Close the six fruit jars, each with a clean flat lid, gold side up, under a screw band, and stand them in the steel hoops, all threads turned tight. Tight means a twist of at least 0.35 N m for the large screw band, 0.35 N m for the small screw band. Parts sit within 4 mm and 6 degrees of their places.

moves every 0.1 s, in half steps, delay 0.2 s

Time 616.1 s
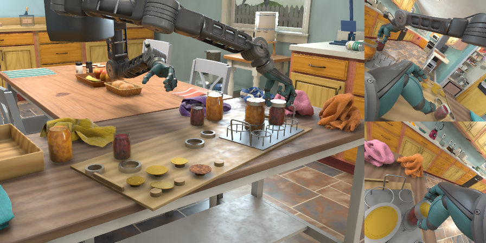C517 R588587596500600500599500511049t514516624i524579625m506580626r490544555e486508558 L478566597462535414409500541070t515496624i521411626m504410625r488410622e425576719

Rt504535490i498482497m500482495
hold
R502502498
R502510498
R500514500
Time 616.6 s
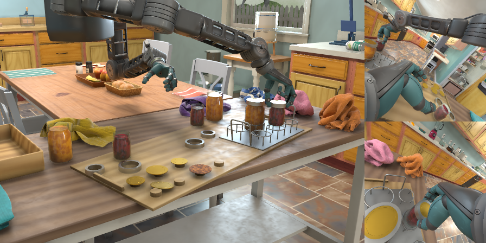C517 R588587596500600500599500511049t515516624i524579625m506580625r490544555e486508558 L478566597462535414409500541070t515496624i521411626m504410625r488410622e425576719

R500514500
R502510500
hold
hold
hold
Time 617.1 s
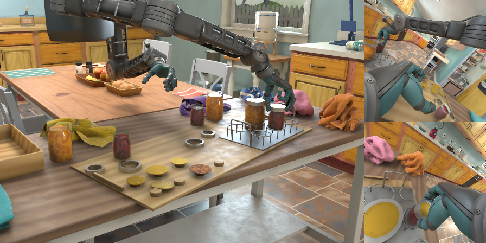C517 R588591596500600500599500511049t515516624i524579625m506580625r490544555e485510559 L478566597462535414409500541070t515496624i521411626m504410625r488410622e425576719

hold
hold
hold
hold
R502514502
